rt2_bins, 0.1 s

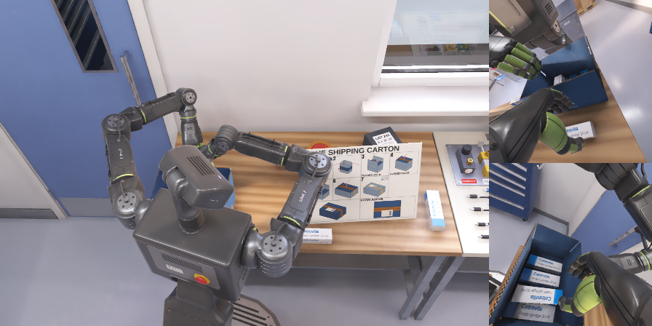R 334 145 1058, -10 -5 -99, 5 100 -6, 49, tips 15 15 124, 21 79 126, 4 79 125, -13 79 121, -27 81 109. L 456 279 989, -1 11 -99, 84 54 6, 63, tips 15 -8 124, 21 -86 125, 4 -86 125, -13 -87 122, -27 -89 109. Base. Camera -472 -417 2331, 55 28 -79, 36 -93 -7

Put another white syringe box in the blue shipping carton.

0 137 109 131 127 129 114 124 128 128 128 128 128 128 128 128 128 128 128 128 128 128 128 135 110 116 128 129 111 87 128 128 128 128 128 128 128 128 128 128 128 128 128 128 128 128 128 128
